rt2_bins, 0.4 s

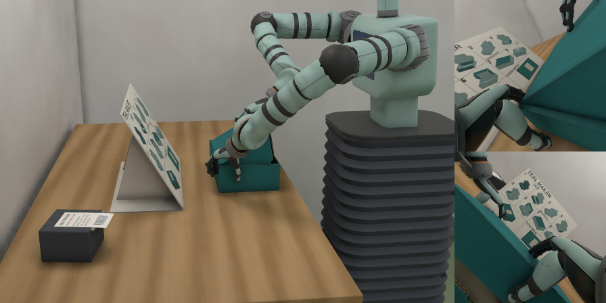R 439 29 132, 16 0 -99, 99 0 16, 72, tips 13 -4 104, 17 80 106, 4 80 105. L 538 190 52, -9 -25 -96, -79 61 -9, 65, tips 13 0 104, 18 -78 105, 3 -78 105. Base. Camera 707 1694 600, -11 -95 -30, -99 11 0

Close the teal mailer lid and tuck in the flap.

0 118 129 112 128 123 129 76 128 128 128 128 128 128 128 128 128 128 128 128 128 128 128 49 128 128 128 128 128 128 128 128 128 128 128 128
